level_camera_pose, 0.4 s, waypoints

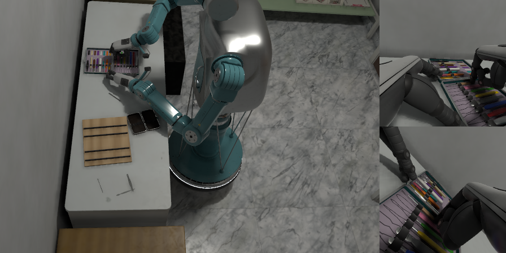R -178 1403 1347, -28 96 7, -96 -27 -7, 0, tips 21 44 81, 17 48 125, 6 43 75. L -139 1400 1247, -7 57 82, 100 8 4, 96, tips 15 12 123, 21 -106 124, 4 -106 125. Base. Camera 1598, 10 82 57, 99 -13 0
R456851587472596507404473493000t500500500i500500500m500500500 L465850562493557582600508504096t500500500i500500500m500500500 B500500500

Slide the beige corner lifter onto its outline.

R456851583472596507404473493000t500500499 Lt500500501
